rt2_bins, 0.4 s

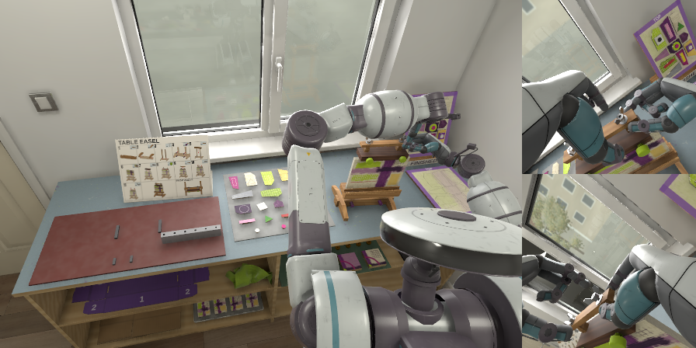R 842 -243 361, 2 100 -4, 100 -2 3, 9, tips 22 38 152, 24 77 154, 9 56 78. L 818 -203 412, 11 0 -99, -99 -6 -11, 49, tips 21 -11 153, 21 -105 155, 9 -54 92. Base. Camera -215 347 1112, 75 0 -67, 2 -100 2

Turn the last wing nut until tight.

0 128 128 128 128 128 128 255 128 128 128 128 128 128 128 128 128 125 130 128 128 124 100 151 128 128 128 128 128 128 128 128 128 128 128 128
